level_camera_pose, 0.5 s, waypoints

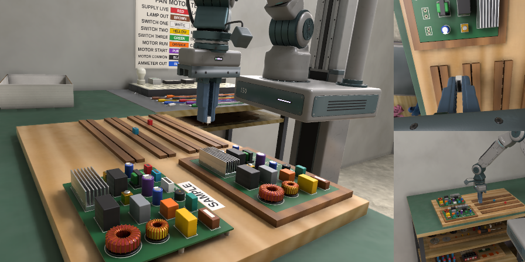R 25 124 570, -1 100 1, -82 0 -57, 7. Camera 216, 2 26 96, 100 -6 0
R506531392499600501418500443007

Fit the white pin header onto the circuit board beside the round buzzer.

R528532376500600501418500443000
